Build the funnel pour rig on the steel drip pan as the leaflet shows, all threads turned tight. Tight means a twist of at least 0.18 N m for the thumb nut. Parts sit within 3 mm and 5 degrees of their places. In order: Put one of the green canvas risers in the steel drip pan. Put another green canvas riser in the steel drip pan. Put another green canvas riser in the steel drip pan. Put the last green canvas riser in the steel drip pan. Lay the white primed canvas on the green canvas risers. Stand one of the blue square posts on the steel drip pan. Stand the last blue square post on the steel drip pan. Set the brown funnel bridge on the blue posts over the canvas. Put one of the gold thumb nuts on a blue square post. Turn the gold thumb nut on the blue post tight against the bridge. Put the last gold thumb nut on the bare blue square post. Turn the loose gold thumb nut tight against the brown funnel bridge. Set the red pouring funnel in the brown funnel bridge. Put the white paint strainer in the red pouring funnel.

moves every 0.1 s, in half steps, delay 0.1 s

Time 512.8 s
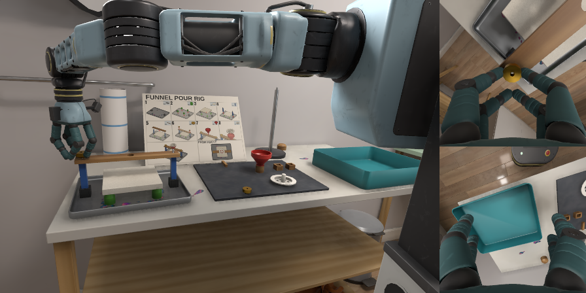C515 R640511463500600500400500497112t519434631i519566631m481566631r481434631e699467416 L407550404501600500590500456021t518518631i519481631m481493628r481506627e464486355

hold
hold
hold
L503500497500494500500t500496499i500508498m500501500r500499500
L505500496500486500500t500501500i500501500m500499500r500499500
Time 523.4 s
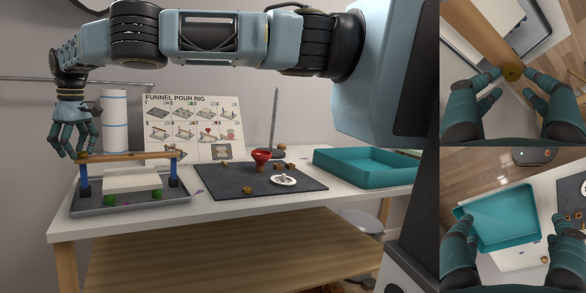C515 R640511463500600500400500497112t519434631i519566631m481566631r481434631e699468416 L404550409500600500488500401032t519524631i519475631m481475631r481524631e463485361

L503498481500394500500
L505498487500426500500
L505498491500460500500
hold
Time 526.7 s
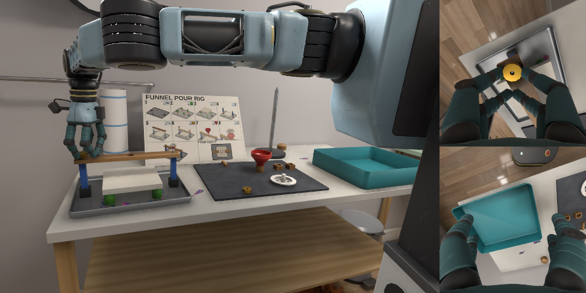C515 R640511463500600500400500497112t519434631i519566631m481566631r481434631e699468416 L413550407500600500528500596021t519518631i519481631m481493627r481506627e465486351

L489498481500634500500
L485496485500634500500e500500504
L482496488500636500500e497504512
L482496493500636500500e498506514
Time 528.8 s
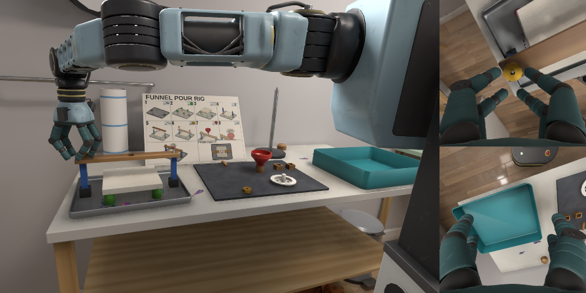C515 R640511463500600500400500497112t519434631i519566631m481566631r481434631e699468416 L409550404500600500599500513034t519525631i519475631m481481630r481518629e465486351

L521498508500366500500m500496501e503498492
L519498513500366500500r500502501e502500499
L514498516500366500500e499500507
L511498519500366500500m500499500r500501500e500498509
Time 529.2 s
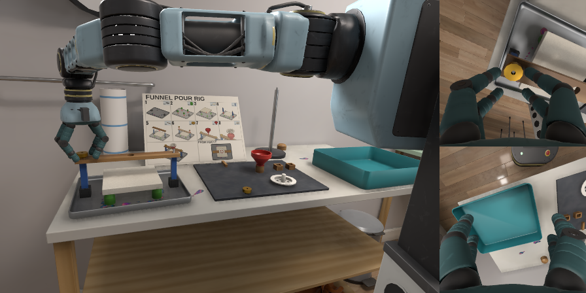C515 R640511463500600500400500497112t519434631i519566631m481566631r481434631e699468416 L413550406500600500557500582033t519525631i519475631m481476631r481524631e465486351

L506498519501366502500e496498515
L503498521501366502500e496500517
L497498519500366500500
L495498518502366499500
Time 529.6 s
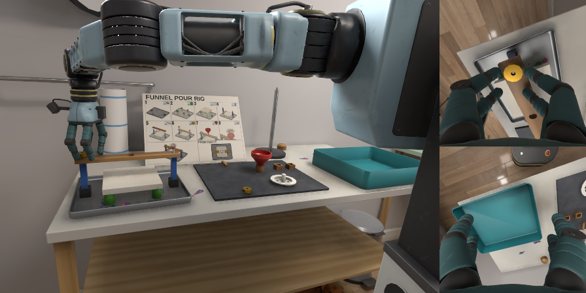C515 R640511463500600500400500497112t519434631i519566631m481566631r481434631e699468416 L413550409500600500478500598033t519525631i519475631m481476631r481524631e465486354

L491498515500366500500
L486496513500366500500
L484498509500366500500
L483498505500366500500
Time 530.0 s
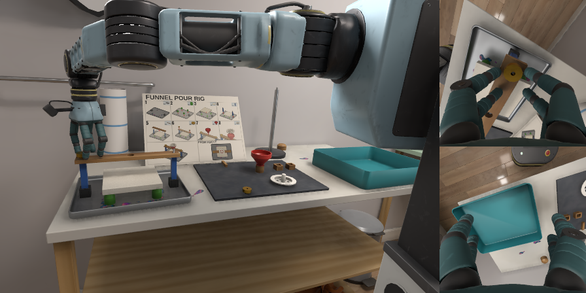C515 R640511463500600500400500497112t519434631i519566631m481566631r481434631e699468416 L411550412500600500413500550033t519525631i519475631m481476631r481524631e464485358

L481498502500366500500
L481498495500366500500
L481498491499366503500e500504515
L484498488498366501500e500504511
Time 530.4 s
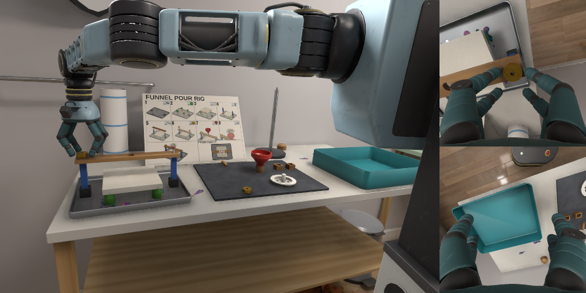C515 R640511463500600500400500497112t519434631i519566631m481566631r481434631e699468416 L407550413501600500405501470033t519525631i519475631m481476631r481524631e463484362

L486496484500366500500e501504506
L489496481500366500500e501500502
L493498479501366502500e501502493
L497498477501370502500e500504489
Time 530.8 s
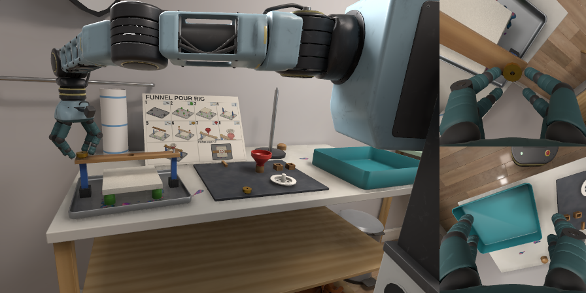C515 R640511463500600500400500497112t519434631i519566631m481566631r481434631e699468416 L405550410500600500458500409033t519525631i519475631m481476631r481524631e463485362

L500498480500386500500
L502498484500410500500
L502498490500446500500
hold
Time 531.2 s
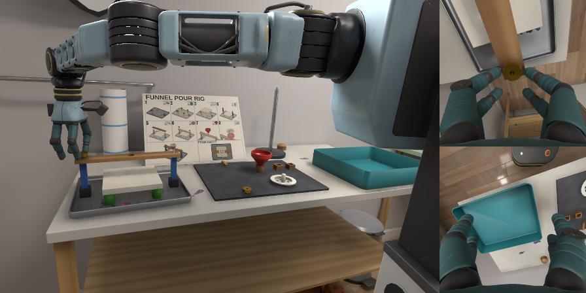C515 R640511463500600500400500497112t519434631i519566631m481566631r481434631e699468416 L404550407500600500525500403033t519525631i519475631m481476631r481524631e464485360

L503498497
hold
L503498497500500500500
Lt500495500i500505500m500505500r500495500
L502498499500506500500t500490500
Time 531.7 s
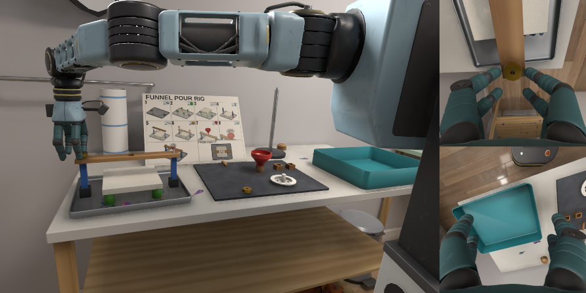C515 R640511463500600500400500497112t519434631i519566631m481566631r481434631e699468416 L404550407500600500528500404031t519524631i519476631m481476631r481523631e464485360

L503498501500510500500t500496500i500505500m500505500
L503498501500514500500t500496500i500505500m500505500r500496500
L503498501500516500500t500502500i500501500m500505500r500496500
L500498500500516500500t500499500i500502499m500501500r500499500
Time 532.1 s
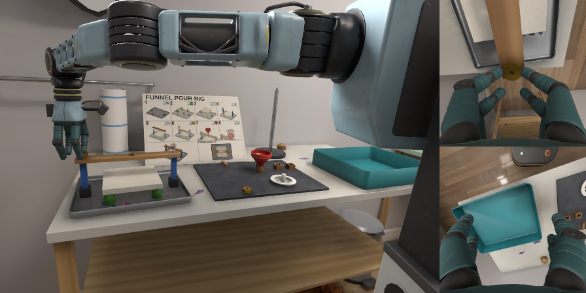C515 R640511463500600500400500497112t519434631i519566631m481566631r481434631e699468416 L404550407500600500522500403023t519519631i519480632m481482631r481519631e464485360

L501498502500520500500t500496498i500507497m500504498r500495498
L502498504501536502500t500492497i500512496m500509496r500491496
L503498507501558502500t500491497i500514496m500511496r500489496
L504496514500588500500i500513496m500508497r500492497
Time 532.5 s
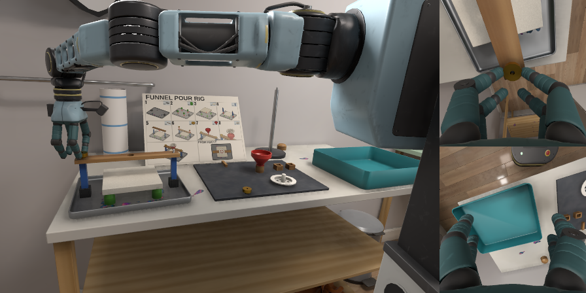C515 R640511463500600500400500497112t519434631i519566631m481566631r481434631e699468416 L404550408500600500505500400022t519518630i519480631m481488629r481512629e464485361

L507496516500614500500
L512498517500628500500
L515498515500634500500r500499500
L518498512500634500500
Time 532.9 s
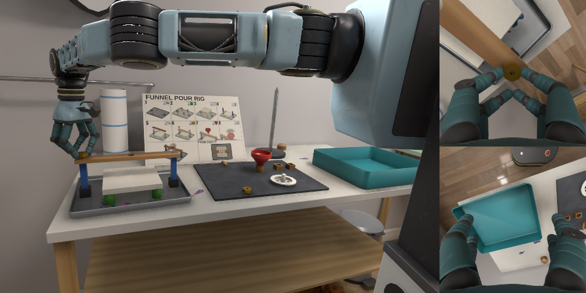C515 R640511463500600500400500497112t519434631i519566631m481566631r481434631e699468416 L405550411500600500441500419021t519518630i519481631m481493627r481507627e463484362

L521496508500636500500e502506495
L522498506500636500500e503508488
L524498500500634500500e502508484
L524498496500634500500
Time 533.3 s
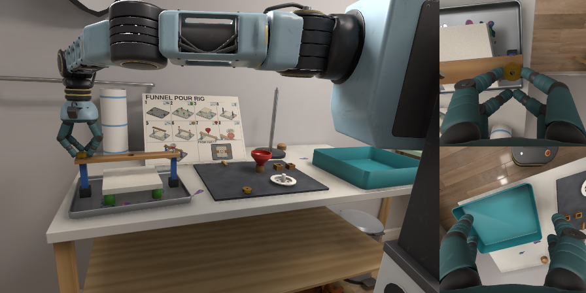C515 R640511463500600500400500497112t519434631i519566631m481566631r481434631e699468416 L408550413500600500400500490021t519518630i519481631m481493627r481507627e464485360

L523496492500634500500
L520498487500634500500
L519498483500634500500
L515498480500634500500e507508475
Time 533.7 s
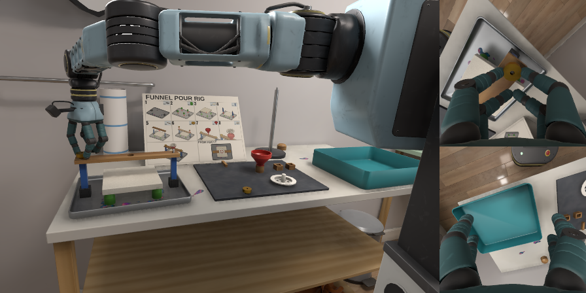C515 R640511463500600500400500497112t519434631i519566631m481566631r481434631e699468416 L412550411500600500433500574021t519518630i519481631m481493627r481507627e464485356

L511498480500636500500
L506498478500636500500
L503498477500636500500
L498498477500634500500e503504488
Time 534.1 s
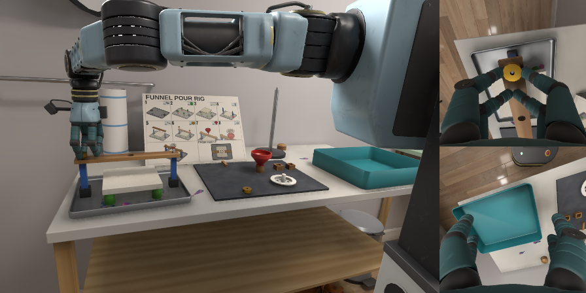C515 R640511463500600500400500497112t519434631i519566631m481566631r481434631e699468416 L413550408500600500500500600021t519518630i519481631m481493627r481507627e465486352

L495498478500634500500e502504490
L488498479500634500500e501506497
L486498482500636500500
L484498488500636500500
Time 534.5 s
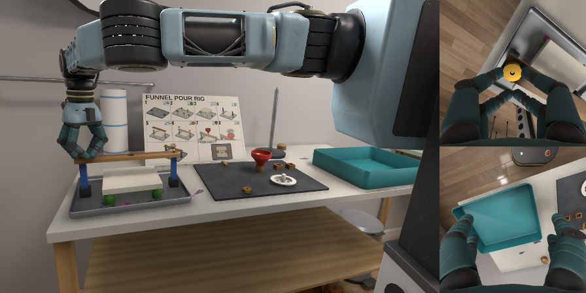C515 R640511463500600500400500497112t519434631i519566631m481566631r481434631e699468416 L412550405500600500573500568021t519518630i519481631m481493627r481507627e465486350

L483498490500632500500
L484498494500614500500
L488498497501590502500
L493498499501556502500
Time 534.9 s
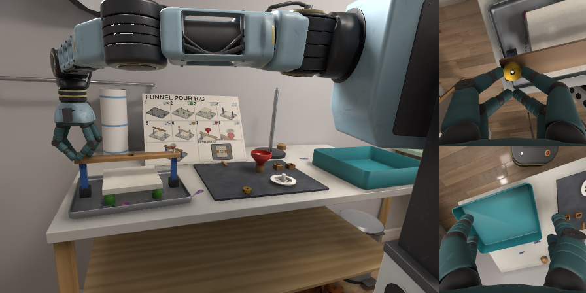C515 R640511463500600500400500497112t519434631i519566631m481566631r481434631e699468416 L409551404501600500600499498021t520518630i519481631m481493627r481507627e465485352

hold
hold
hold
hold
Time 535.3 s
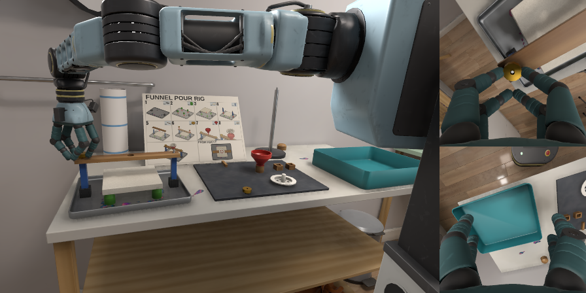C515 R640511463500600500400500497112t519434631i519566631m481566631r481434631e699468416 L408551404500600500598500481021t520518630i519481631m481493627r481507627e465485353

L502498499500496500500t499496499i500507498m500501500
L504498498500488500500t500501500i500501500m500499500r500499500e502510499
L505498498500472500500t500502500i500498500m500498500r500502500
L510498498500454500500t500504500i500496500m500496500r500505500
L513498499500432500500t500507500i500492500m500488502r500512502
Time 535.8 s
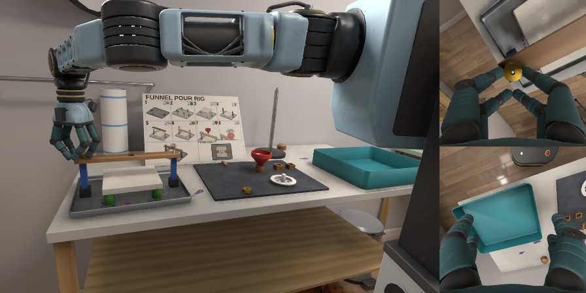C515 R640511463500600500400500497112t519434631i519566631m481566631r481434631e699468416 L409551404500600500600500497026t520521631i519479631m481491627r481509627e465486352

L516498502500416500500t499507500i500495500m500486503r500514503
L516498502500418500500t499503500m500487503r500512503
L513498501500432500500r500509502
L509498500500458500500m500495501
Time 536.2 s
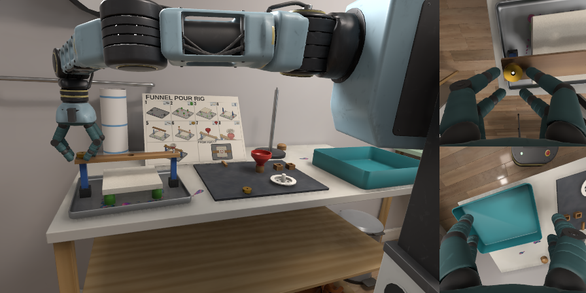C515 R640511463500600500400500497112t519434631i519566631m481566631r481434631e699468416 L411551404500600500592500539037t519527631i519474631m481478630r481522630e465486351

hold
hold
hold
L501498497m500499500r500501500
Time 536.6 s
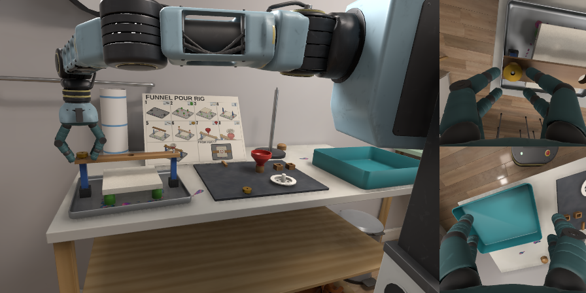C515 R640511463500600500400500497112t519434631i519566631m481566631r481434631e699468416 L411551404500600500586500551036t519526631i519474631m481475631r481525631e465485351

Lt500495500i500506500m500505500r500495500
L501498497500498500500t500489500i500512500m500511500r500489500
Lt500491500i500508500m500508500r500492500
L504498498500498500500t500493498i500512496m500511497r500488497
Lt500483492i500528485m500525487r500475487
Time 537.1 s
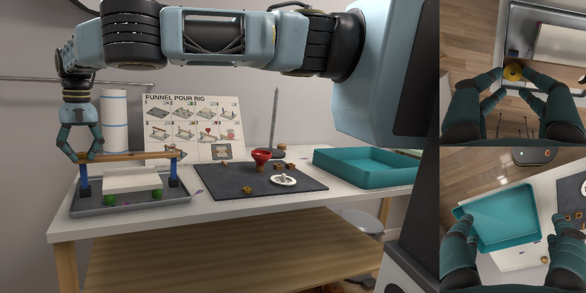C515 R640511463500600500400500497112t519434631i519566631m481566631r481434631e699468416 L411550404500600500586500551024t519520631i519480632m481484630r481516630e465485351

Lt500472485i500542472m500537475r500463475
Lt500471484i500543471m500531477r500469477
Lt500469484i500544470m500528480r500472480
hold
Lt499470484
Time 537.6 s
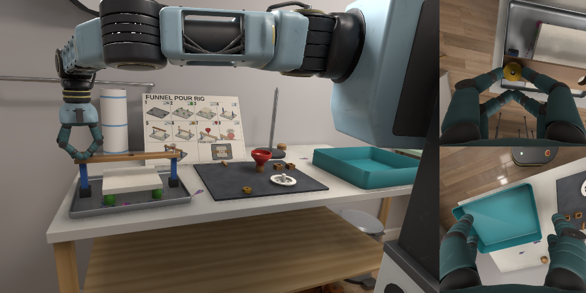C515 R640511463500600500400500497112t519434631i519566631m481566631r481434631e699468416 L411551404500600500586500552020t519518630i519482631m481495626r481505626e465485351

L501496497r500472479
hold
hold
hold
Lt501476488i500537477m500522485r500478485
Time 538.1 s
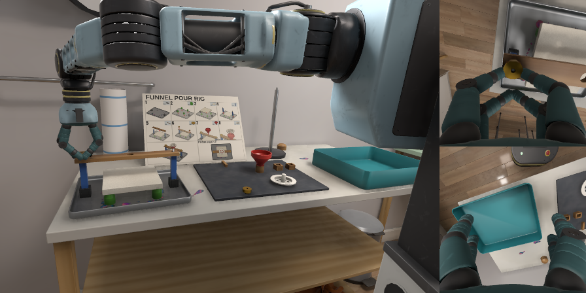C515 R640511462500600500400500497112t519434631i519566631m481566631r481434631e699468416 L411551404500600500586500552016t518516629i519485630m481495626r481505626e465485350

L501496502t501478489i500534479m500521486r500479486
Lt501475487i500538475m500525482r500475482
Lt500472485i500541471m500528479r500472479
hold
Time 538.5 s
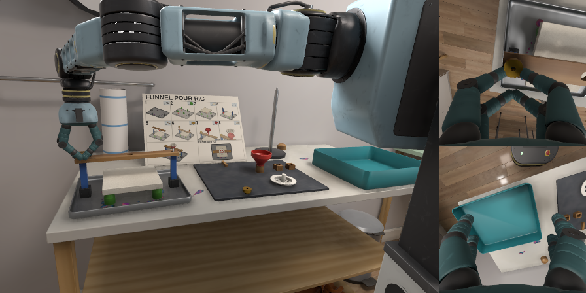C515 R640511463500600500400500497112t519434631i519566631m481566631r481434631e699468416 L411551404500600499586500552016t518517629i519485630m481495626r481505626e465485351

L499496503
hold
Lt501478490i500533480m500522485r500478485
Lt500492497i500512495m500508496r500492496
L500496504503498501500t500501500i500499500m500499500r500501500
L500496504503496501500t500503500i500497500m500497500r500503500
Lt500504500i500496500m500495500r500504500
L501498502500496500500t501508501i500492500m500487503r500513503
Lt501509501i500492500m500485504r500515504
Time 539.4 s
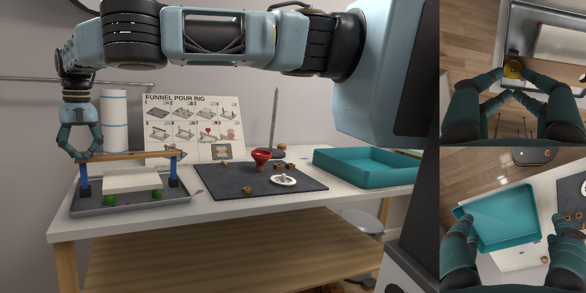C515 R640511463500600500400500497112t519434631i519566631m481566631r481434631e699468416 L411550405500600500585500553026t518521630i519480631m481491626r481509627e465485351

Li500494500m500487504r500514504
L504496498500498500500t500500501i500498500m500491502r500509502
Lt500498500r500505501
hold
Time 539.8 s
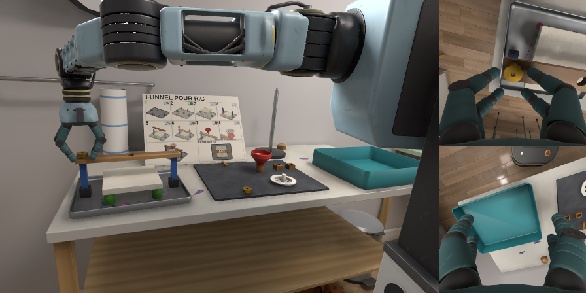C515 R640511463500600500400500497112t519434631i519566631m481566631r481434631e699468416 L411550405500600500584500554038t518528631i519473631m481477630r481524631e465485351

Lt500499500r500502500
hold
Lm500499500
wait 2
L503498497500502500500
L502498495500504500500
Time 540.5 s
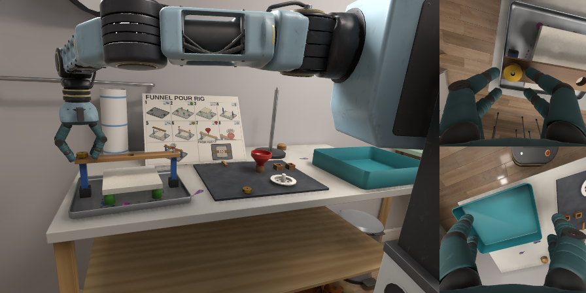C515 R640511463500600500400500497112t519434631i519566631m481566631r481434631e699468416 L411550405500600500584500554036t518526631i519473631m481474631r481526631e465485351

hold
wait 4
L502500499
hold
hold
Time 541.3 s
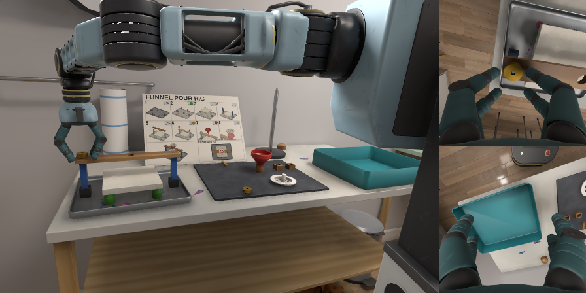C515 R640511463500600500400500497112t519434631i519566631m481566631r481434631e699468416 L411550404500600500585500553036t518526631i519473631m481474631r481526631e465485351

hold
Lt500494500i500505500m500505500r500495500
Lt500488500i500511500m500511500r500489500
Li500511500r500489500
Lt500493497i500511497m500510497r500489497
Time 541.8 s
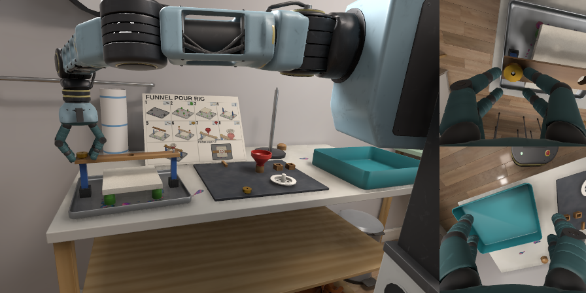C515 R640511463500600500400500497112t519434631i519566631m481566631r481434631e699468416 L411550405500600500585500553025t518520632i519479631m481480631r481520631e465485351

Lt500483491i500527487m500523488r500476488
Lt500473484i500541473m500535476r500465476
Lt500471484i500541472m500531478r500469478
Lt500471485i500541474m500525483r500475483
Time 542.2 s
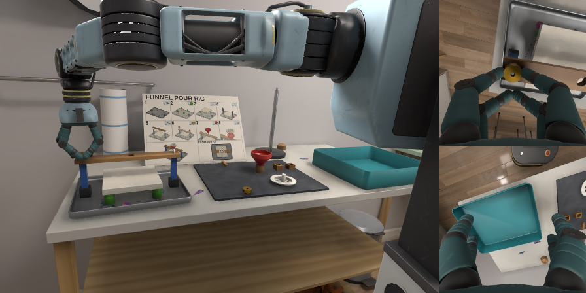C515 R640511463500600500400500497112t519434631i519566631m481566631r481434631e699468416 L411551405500600500585500553018t519517629i519482630m481495625r481505625e465485351

Lt500479491i500533482m500519490r500481489
Lt500477489i500536478m500522486r500478485
Lt500474487i500540474m500526482r500474482
Lt500473486i500541472m500527480r500472480
hold
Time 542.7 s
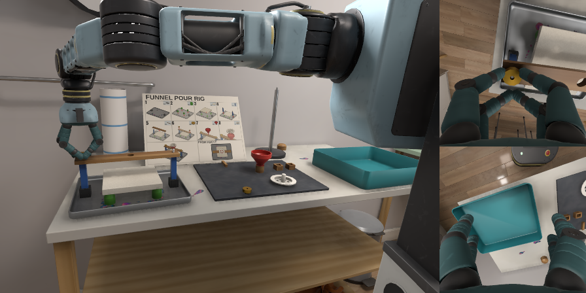C515 R640511463500600500400500497112t519434631i519566631m481566631r481434631e700468415 L411551405500600500585500553016t519515629i519483630m481495626r481505626e465485351

Lr500473479
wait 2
Lt500486494i500524489m500515491r500485491
L506496493t499500500i500499500m500499500r500500501
L506496493500498500500t500502500i500498500m500498500r500502500
L506498493500496500500t500504500i500497500m500496500r500504500
Lt500507501i500494500m500489502r500512502
L504498494t500509501i500493500m500486503r500514503
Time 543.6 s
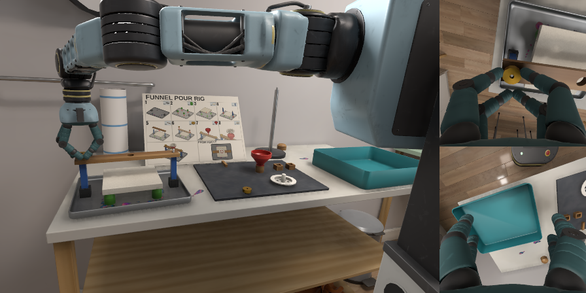C515 R640511463500600500400500497112t519434631i519566631m481566631r481434631e700468416 L411551404500600500584500554026t519520630i519478630m481490627r481510627e465485350

L503498497501498502500t500509501i500493500m500486503r500514503
L501498497501496502500t500503501i500498501m500490503r500510503
L502498499m500494502
Lr500504501
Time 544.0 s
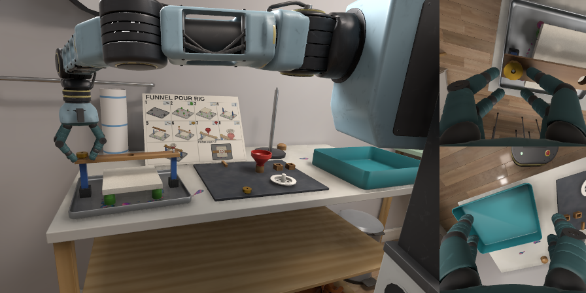C515 R640511463500600500400500497112t519434631i519566631m481566631r481434631e699468416 L411551404500600500583500555039t519527631i519472631m481477630r481523630e465485350

Li500501500m500498501
hold
hold
L502498499500504500500
L500498500500508500500
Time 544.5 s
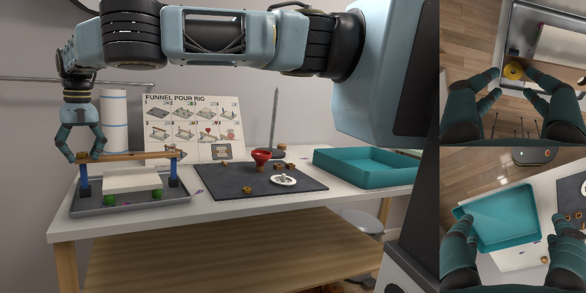C515 R640511463500600500400500497112t519434631i519566631m481566631r481434631e699468416 L412551404500600500583500556037t519526631i519474631m481474631r481526631e465485350

L500498500500508500500
hold
hold
hold
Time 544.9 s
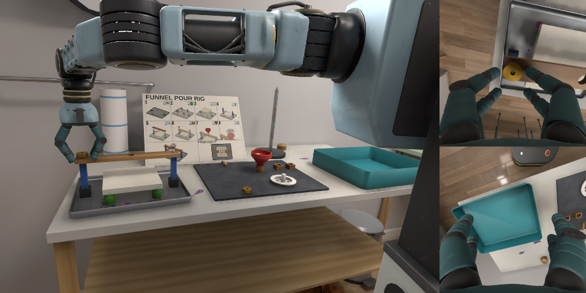C515 R640511463500600500400500497112t519434631i519566631m481566631r481434631e699468416 L411551404500600500585500552037t519526631i519474631m481474631r481526631e465485351

Lt500488500i500512500m500511500r500489500
Lt500492498i500512497m500512497r500488497
Lt500497500i500504500m500504500r500496500
Lm500504500r500496500
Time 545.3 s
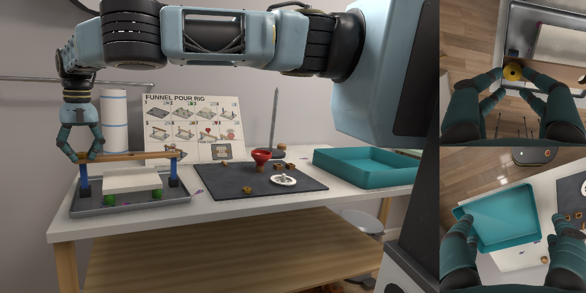C515 R640511463500600500400500497112t519434631i519566631m481566631r481434631e699468416 L411551404500600500585500552026t519521631i519479631m481483630r481517630e465485351

hold
Lr500497501
L502498499t500487496i500520493m500516493r500484493
Lt500476489i500536481m500531481r500469481
Lt499469483i500544470m500538471r500462471
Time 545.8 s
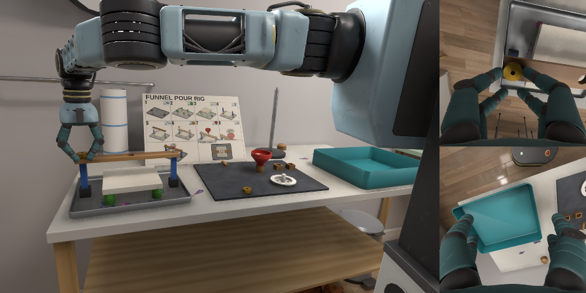C515 R640511463500600500400500497112t519434631i519566631m481566631r481434631e699468416 L411551404500600500585500552022t519520631i519481631m481492628r481508628e465485351

Lm500529477r500471477
Lt500472486i500541473m500528481r500473481
Li500540473m500528480r500472480
Lt501473486i500541471m500530478r500470478
